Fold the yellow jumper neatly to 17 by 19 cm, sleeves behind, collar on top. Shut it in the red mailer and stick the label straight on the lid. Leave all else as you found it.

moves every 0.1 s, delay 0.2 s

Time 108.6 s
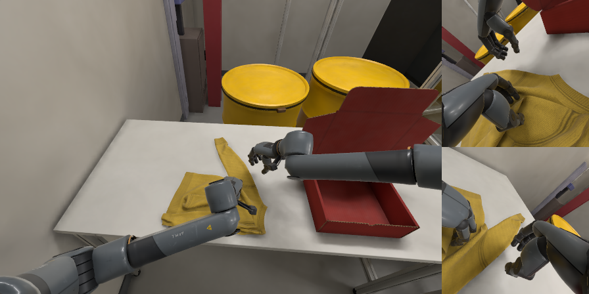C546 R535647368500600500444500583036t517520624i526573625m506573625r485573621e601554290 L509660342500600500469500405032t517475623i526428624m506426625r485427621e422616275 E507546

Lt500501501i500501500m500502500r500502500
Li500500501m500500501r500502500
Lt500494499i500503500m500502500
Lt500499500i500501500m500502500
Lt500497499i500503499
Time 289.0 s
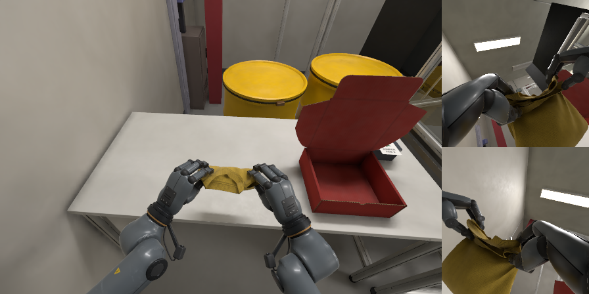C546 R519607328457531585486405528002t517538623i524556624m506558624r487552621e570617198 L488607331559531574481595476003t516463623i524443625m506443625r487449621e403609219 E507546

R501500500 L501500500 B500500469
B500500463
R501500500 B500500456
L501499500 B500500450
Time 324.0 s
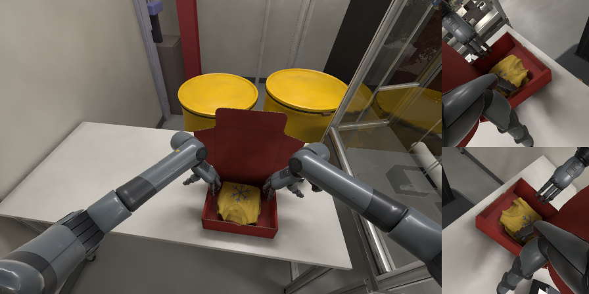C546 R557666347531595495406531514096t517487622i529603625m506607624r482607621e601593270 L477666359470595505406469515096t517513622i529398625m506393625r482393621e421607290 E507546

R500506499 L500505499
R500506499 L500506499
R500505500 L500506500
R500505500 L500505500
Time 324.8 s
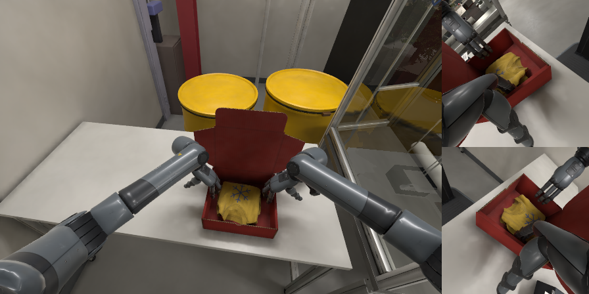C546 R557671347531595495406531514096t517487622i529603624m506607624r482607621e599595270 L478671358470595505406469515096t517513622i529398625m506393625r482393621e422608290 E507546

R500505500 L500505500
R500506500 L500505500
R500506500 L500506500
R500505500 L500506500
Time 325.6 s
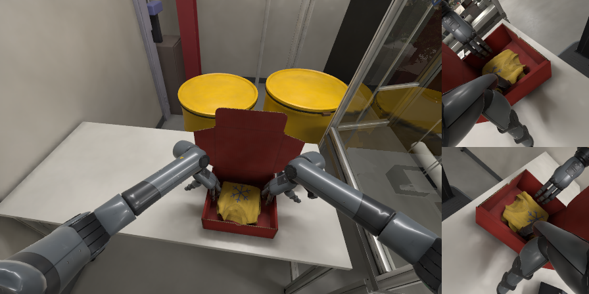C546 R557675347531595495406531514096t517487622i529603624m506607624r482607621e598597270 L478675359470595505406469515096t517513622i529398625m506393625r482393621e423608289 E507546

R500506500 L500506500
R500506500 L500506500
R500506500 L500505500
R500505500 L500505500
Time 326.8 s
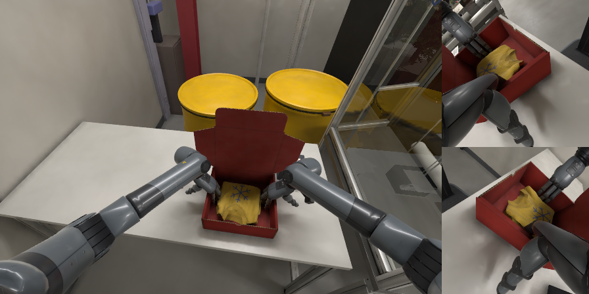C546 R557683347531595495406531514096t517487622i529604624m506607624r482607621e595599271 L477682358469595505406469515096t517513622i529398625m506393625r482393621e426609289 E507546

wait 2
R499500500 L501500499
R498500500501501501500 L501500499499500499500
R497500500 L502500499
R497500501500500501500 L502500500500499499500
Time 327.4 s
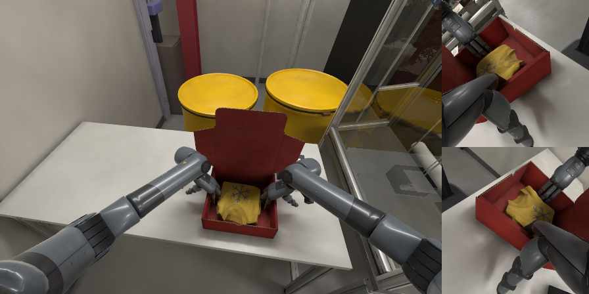C546 R557683347530595496406530515096t517487622i529604624m506607624r482607621e595599271 L478682358470595505406470515096t517513622i529398625m506393625r482393621e426609289 E507546

R497500501500500501500 L502500500
R497500501500500501500 L502500500500500499500
R496500500500500501500
R496499500500500502500 L502499499500500498500
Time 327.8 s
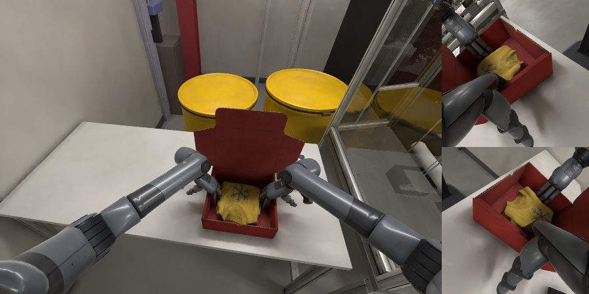C546 R556683347529596496406529515096t517487622i529604624m506607624r482607621e594599271 L479682358471596504405471514096t517513622i529398625m506393625r482393621e426609289 E507546

R497499500 L503499499
R497499500501500502500 L503499499499500498500
R497499501 L503499500
R497499501500500501500 L502499500500500499500
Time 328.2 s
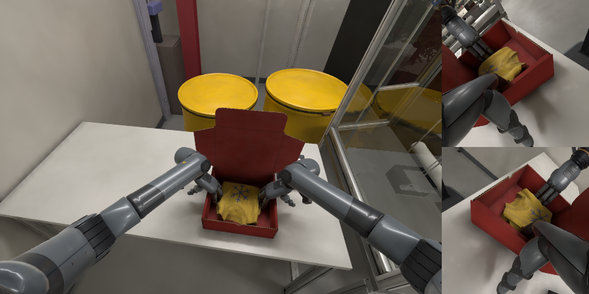C546 R554683348526596496405526515096t517487622i529604624m506607624r482607621e594600271 L480682358474596504405474515096t517513622i529398625m506393625r482393621e426609289 E507546

R497498501500500502500 L502499499500500498500
R497498500 L502498499
R498498499500500501500 L502498500500500499500
R498498500500500502500 L503498500500500499500
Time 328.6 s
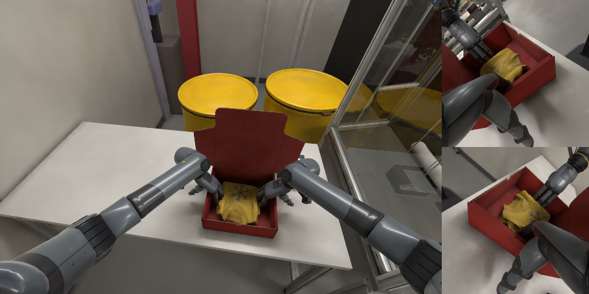C546 R553682348524597497404524515096t517487622i529604624m506607624r482607621e594600271 L481682358476597503404476515096t517513622i529398625m506393625r482393621e426610289 E507546

R499498500 L502498500500500498500
R499499500500500501500 L502498499
R499499500
hold
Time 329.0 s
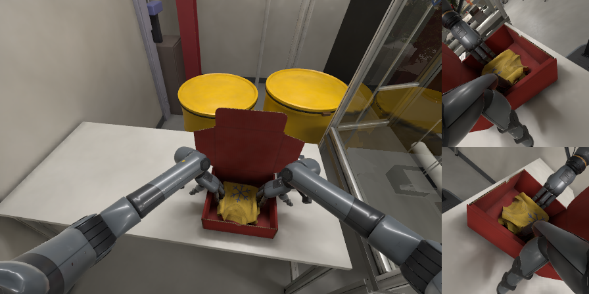C546 R552681348522597497404522515096t517487622i529604624m506607624r482607621e594600271 L482681358478597503404478515096t517513622i529398625m506393625r482393621e426610289 E507546

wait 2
R502500500 L498500501
R504500499500500499500 L497499501
R506500498 L495499501500500501500
R506499498500500499500 L495499500
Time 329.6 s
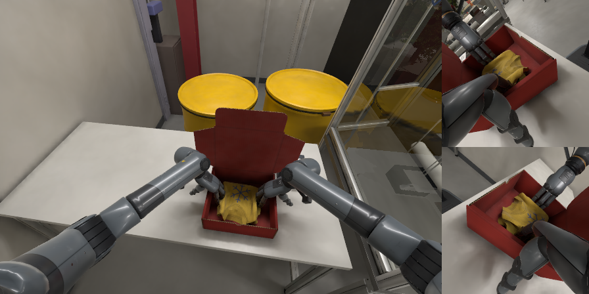C546 R552681348522597497404522515096t517487622i529605624m506607624r482607621e594600271 L482681358478597503404478515096t517513622i529398625m506393625r482393621e426610289 E507546

R506499498500500499500 L495499500500500502500
R505499498500500498500 L496499500
R504499498 L496499501500500501500
R504498498499500499500 L496499501500500501500
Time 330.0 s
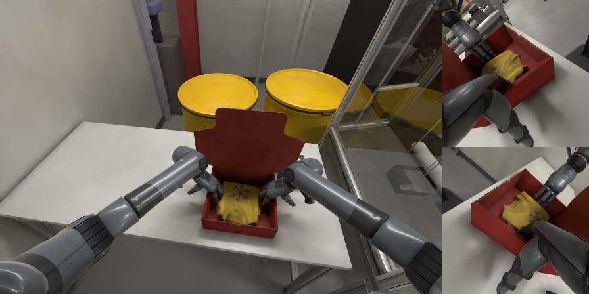C546 R555681347524597497404524515096t517487622i529605624m506607624r482607621e596599270 L480680358476597503404475515096t517513622i529398625m506393625r482393621e425609289 E507546

R504498499499500499500 L497498500500500502500
R503497500500500498500 L498497500
R502497499 L498496500500500501500
R501495499 L498495500
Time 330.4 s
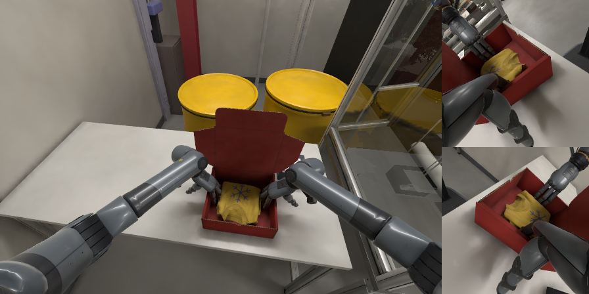C546 R557680346526596496405526515096t517487622i529605624m506607624r482607621e596599269 L478680358474596503405474515096t517513622i529398625m506393625r482393621e424609289 E507546

R501491500 L499492500
R501487500 L499488500
R501484500 L499485500
R500483499 L499483500
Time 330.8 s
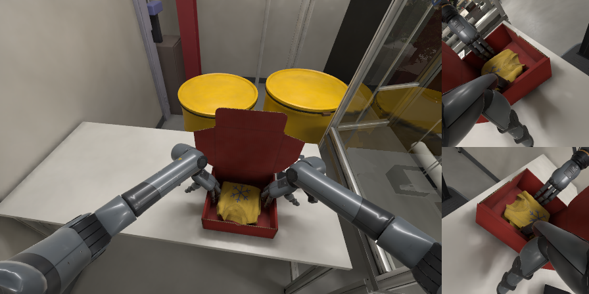C546 R557677346527596496405527515096t517487622i529605624m506607624r482607621e598597269 L478677358473596503405473515096t517513622i529398625m506393625r482393621e423608289 E507546

R501483499 L499483500
R501483500500500501500 L499484500
R501483500500500502500 L499484500500500498500
R502484499500500503500 L498484501500500497500
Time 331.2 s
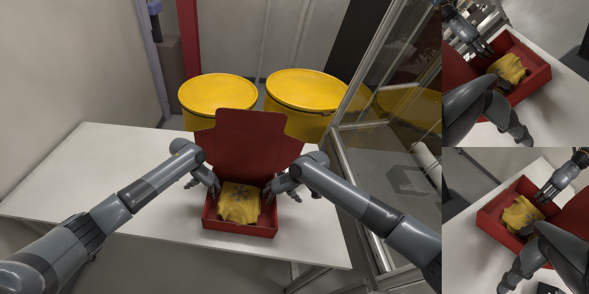C546 R558670346527596496405527515096t517487622i529605624m506607624r482607621e601595268 L477670358473596504405473515096t517513622i529398625m506393625r482393621e421607289 E507546

R503485499500500504500 L497485500499500497500
R503484500500500504500 L497484500499500496500
R502485499500500503500 L497485501499500496500
R503485499501500503500 L497485501499500497500
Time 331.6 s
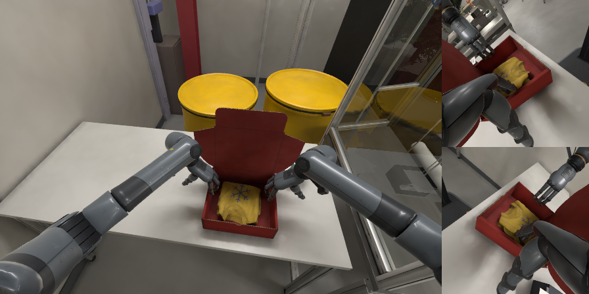C546 R558663346522597497404522515096t517487622i529605624m506607624r482607621e604593267 L476663359478597503404477515096t517513622i529398625m506393625r482393621e418607289 E507546

R503486499500500503500 L497486500500500498500
R503487500500500503500 L497487500500500498500
R501492500 L498493500499500498500
hold
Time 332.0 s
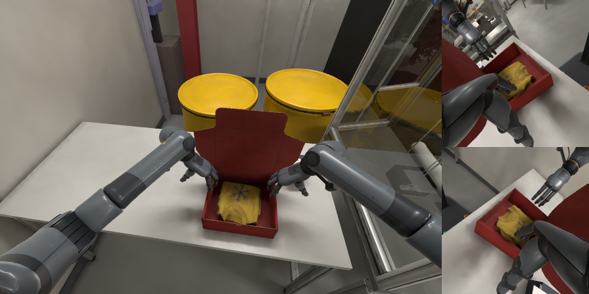C546 R559657346518598497403518515096t517487622i529605624m506607624r482607621e606591265 L475657359482598503403482515096t517513622i529398625m506393625r482393621e416606288 E507546

L500500500
hold
Rt500501500i500501499r500499500 L500499500500499500500t500499501i500496499m500501500r500501500
R502498501499503503500 L499498501498496497500
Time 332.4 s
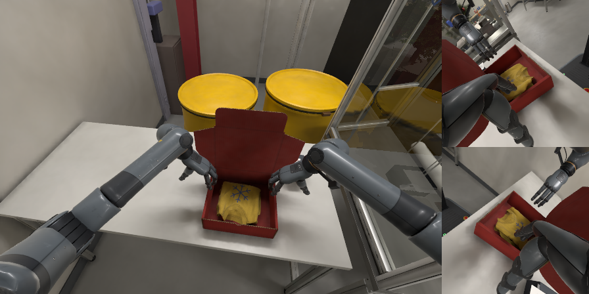C546 R560656346517599497403517515096t517487622i529605624m506607624r482607621e606591265 L475656359483599502403483515096t517513622i529398625m506393625r482393621e416605289 E507546

R503496502498507506500t500502501i500501500m500499500r500498500 L498497502497493495500i500498499r500502500
R503496502498509508500 L498496503496491494500
R503496502497509509500t500502501i500502500m500498500 L498496504495491493500t500499501m500502500
R504496502497510509500 L497496504494490492500
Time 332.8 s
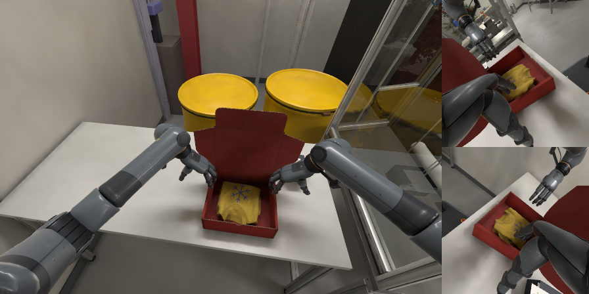C546 R560655346511599495403512521096t517488622i529603624m506606624r482605621e607591264 L475655359488599498401488509096t517512622i529396624m506394625r482395621e415606288 E507546

R504496503497510509500t499501500i500498500m500498500r500499500 L497495503494490492500t500498501i500501501m500502500r500501500
R504495502497511509500 L497495503495489492500
R503495502497511510500t499501500i500499500m500498500r500498500e503500494 L497496503495489492500t500498501i500502501m500502500r500502500
R504495502497511510500i500502499 L497496503494489491500
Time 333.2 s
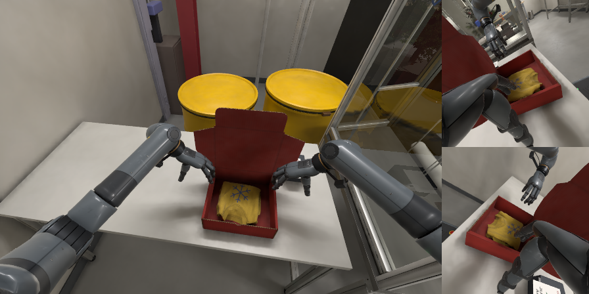C546 R561653347496599490406500535096t517490623i529601625m506604624r482604621e607592261 L474653361501599489400500494096t517510623i529396624m506396625r482396621e415607286 E507546

R505495502497511510500t500502501i500504499m500497500r500498500 L497495504494489491500t500498501i500502501m500502500
R505496502497511511500m500498500 L497495504494488491500t500497501i500502501m500499500r500502500
R504495503496512511500t500503501i500502499m500497500r500498500 L497495504493488491500t500492502i500505501m500501500r500503500
R504496502496512511500t500506501m500499500 L496496503493488491500t500499500i500501500
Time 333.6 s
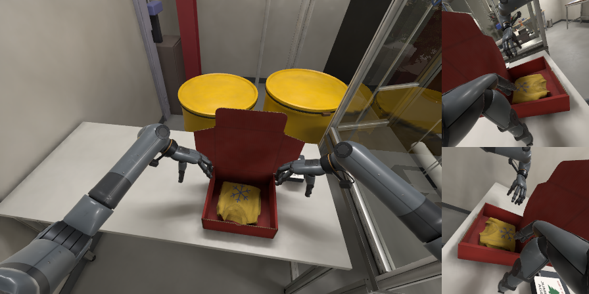C546 R562651348479597488415488551093t517491623i528600626m506602624r482602621e608593258 L473651362516597482403512477094t517508623i529398625m506398625r482397621e415609283 E507546

R504495502497513511500t500502500m500498500 L496496503494487490500t500494501i500502500m500503500r500502500
R504496501497513511500t500503500i500499500r500498500 L497495503494487490500t500502499i500496498m500502500
R504495502496513512500t500507501i500496501m500496500r500497500 L497494503493488490500t500499500m500501500r500502500
R504495502496512512500t500501500i500499500m500499500 L497495503493487490500t500493501i500499499m500502500
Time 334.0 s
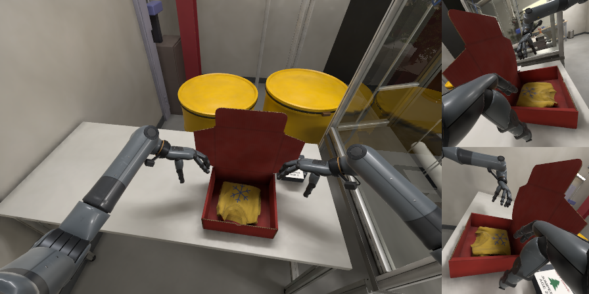C546 R563648349461591488429478567088t517496624i528600625m506600624r483601621e608595253 L473649363534591477412522458084t517503625i528405627m506399625r483400621e415611280 E507546

R505496502496513512500t500505501i500497501m500498501r500497500 L496496503493487490500t500499499i500497498m500504500r500503500
R504496501496513512500t500497499i500501499m500499500r500499500 L496495503493487490500i500497498
R504495501496513512500t500499500i500501500r500498500 L496495503493487490500t499503499i501495498m500503500r500503500
R504495501497513511500t500505501i500498501m500497500r500498500 L497495503493487490500i500496498m500502500
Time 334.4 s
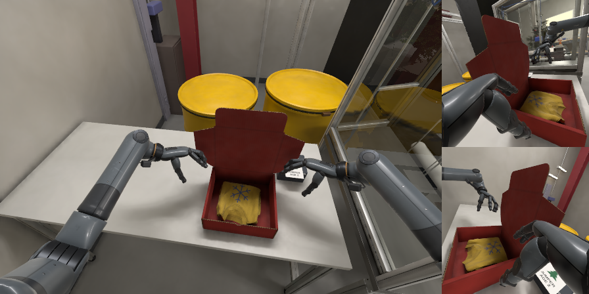C546 R565646350444582492448472580081t517500625i528598626m506598625r483597621e608598249 L472646365552582476426529439079t517500624i528407627m506402625r483403621e415614275 E507546

R504495501497513512500t500501499i500497499r500497500 L497496502493486490500t500499500i500496498m500502500r500502500e507509485
R504495502496513512500i500498499 L497496502493486490500i500496498m500502500
R504496502496513512500t500499499m500498500r500498500 L497496502493487490500t500496501i501493499m500501500r500501500
R503496501496513512500t500499500i500500499m500500499 L497495503493487490500t500499500m500502500r500501500
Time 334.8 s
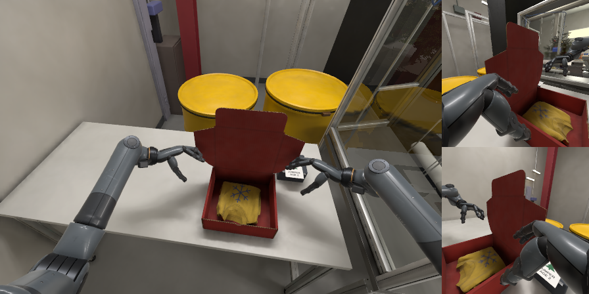C546 R566644351429571501470469590077t517502624i528595626m506595625r483595621e607601243 L471644366568571480445531423079t517502624i528407627m506405625r483405621e418617269 E507546

R503496501496514512500t500506501i500497501m500498500r500498500e500503485 L497495503493487490500t500498500i500500498m500503500r500503500
R503495501496513512500t500502500i500497500m500498500 L497496502493487490500t500501500i500503500m500501500r500502500
R503496501497513512500t500502500i500498500m500499500r500497500 L497496501493486490500t500494501i500501501m500502500r500502500
R503496501497513512500t500507500i500495500m500497500 L498496502493486490500t500499500i500499500m500502500r500501500
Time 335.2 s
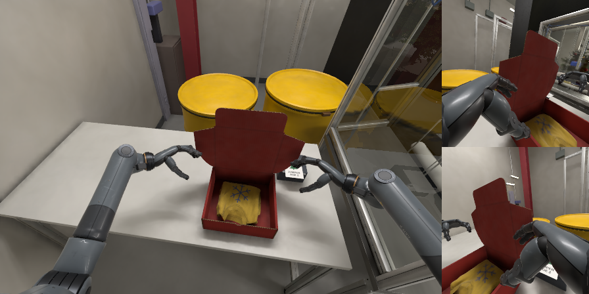C546 R567641352419558512494471596075t517502624i528594625m506594624r483593621e607602237 L470641368581558487465529411077t517499624i528404625m506407625r483407621e420620263 E507546

R503496500496513512500t500501500i500497500m500497500r500497500 L498496502494487490500t500498499i500505499m500503500r500503500
R502496500496513511500t500502500m500498500 L498495502494488490500i499507499
R502496501497512511500t500507500i500495500m500497500r500498500 L498496502493488490500t500498499m500503500r500503500
R502496501497512511500t500499500i500499500m500499500 L498496501493487491500i500498499m500501500
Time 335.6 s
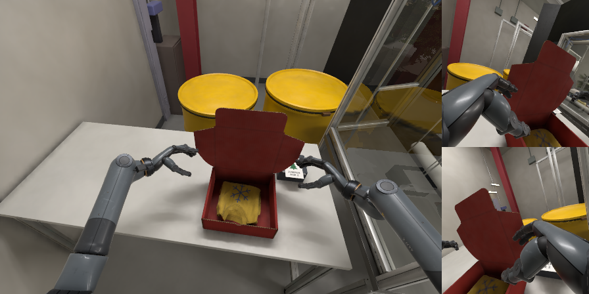C546 R568639353414544525517478596067t517506624i527590625m506590625r484590621e606604231 L469639369590544499488523403072t517497624i528407627m506410625r483409621e424623256 E507546

R502496501497512511500t500505500i500496500m500497500r500498500 L498496501494487491500t500492501m500504500r500502500e505503484
R502496500497512511500t500497499i500499500 L499496501494488491500t500498501i500500499m500502500e498501486
R502496501497512511500t500503500i500497500r500498500 L498496501494489491500t500498500i500503500m500502500r500502500e496500487
R501496501496511510500t500498500i500499500m500499500 L499496502494489491500i500504500e502501488
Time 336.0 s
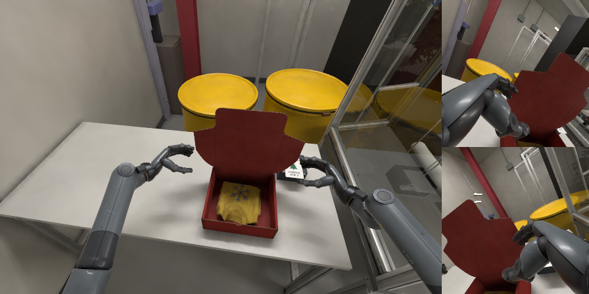C546 R569637354414531540537487592062t517509624i527587625m506588625r484588621e606604226 L468637370594532513509514401066t517493624i528407625m506412625r484412621e426624249 E507546

R501496501497511509500t500499500m500498500r500498500 L499496502494489491500i499505500m500501500r500502500e503501488
R501496501497511509500t500499500 L500497501494489492500e502501488
R501496501497510510500t500501500i500499500m500498500r500498500 L499497501495489492500t500497500i500501500m500501500r500502500e502500489
R501496501497509509500t500504500i500497500 L499496501495490492500t500490500i500503500m500504499e506501490
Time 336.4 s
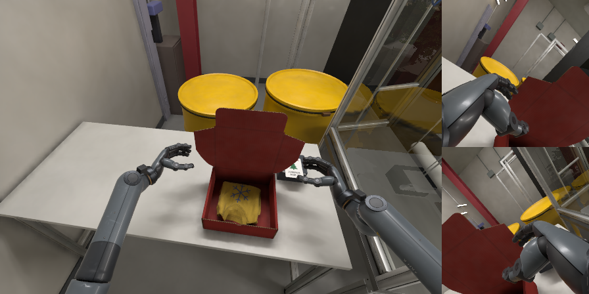C546 R570635355418521553554498584061t517508624i527585625m506586625r484586621e612597226 L468635371594521526526502403063t517492623i527413625m506414625r484414621e426624244 E507546

R500496501497509508500t500501500i500498500m500498500r500498500 L499497501495490493500t500499500i500501500m500501500r500502500e510502492
R501497501497509508500t500502500i500498500 L499497502495490493500t500495500i500505500m500502500e514503492
R501497501498508507500t500499500i500501500 L500497501495492493500t500504500i500502500e516502493
R501499500499505504500i500501500 L500498501497495496500
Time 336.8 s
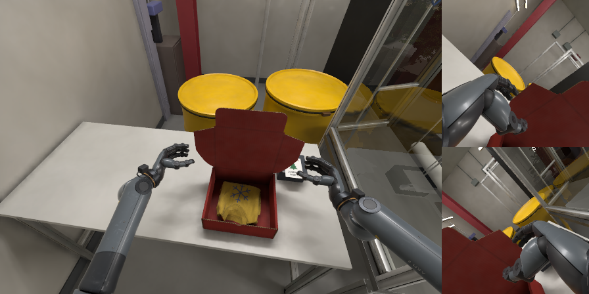C546 R571633356424513563565509576057t517510624i527583625m506584625r484584621e616591229 L467633372591513539540491409055t517487624i527415625m506416624r484416621e430625240 E507546

hold
hold
R499500500
hold
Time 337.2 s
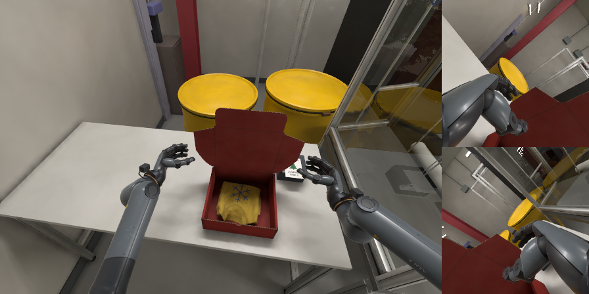C546 R571632356427510568569514571057t517510624i527584625m506584625r484584621e616590230 L467632373589510544545486412057t517490624i527417625m506417625r484416621e434626239 E507546

hold
Le488499500
Le473496502
Le466493503
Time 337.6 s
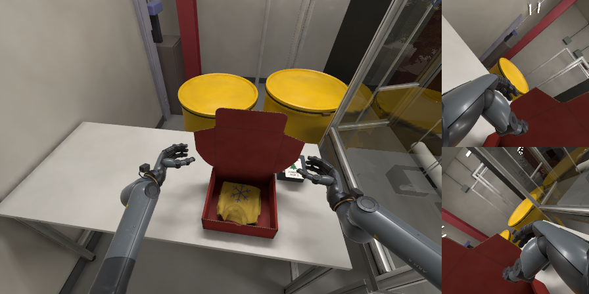C546 R571632356427510568569514571057t517510624i527584625m506584625r484584621e616590230 L467632373589510544545486412057t517490624i527417625m506417625r484416621e432625239 E507546

Le468492505
Le473492505
Le479493505
Le483493505
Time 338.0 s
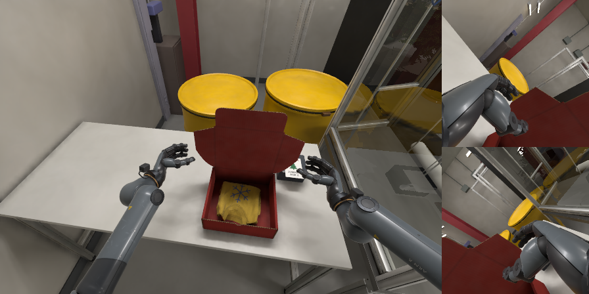C546 R571632356427510568569514571057t517510624i527584625m506584625r484584621e616590230 L467632373589510544545486412057t517490624i527417625m506417625r484416621e419622241 E507546

Le486494505
Le489495505
Le492497504
Le495498503
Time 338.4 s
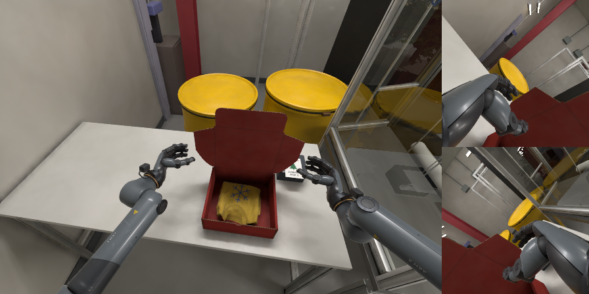C546 R571632356427510568569514571057t517510624i527584625m506584625r484584621e616590230 L467632372589510543545486412057t517490624i527417625m506417625r484416621e412620243 E507546

hold
hold
hold
hold
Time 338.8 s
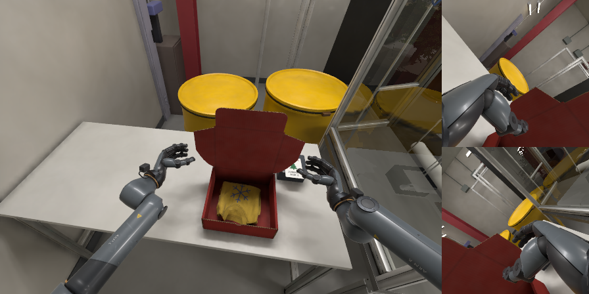C546 R571632356427510568569514571057t517510624i527584625m506584625r484584621e616590230 L467632372590510543544486412057t517490624i527417625m506417625r484416621e411619244 E507546

hold
L501499501501501500500
L502498501501502499500
L502498501501503499500
L502498501502503498500
L502497501503504498500
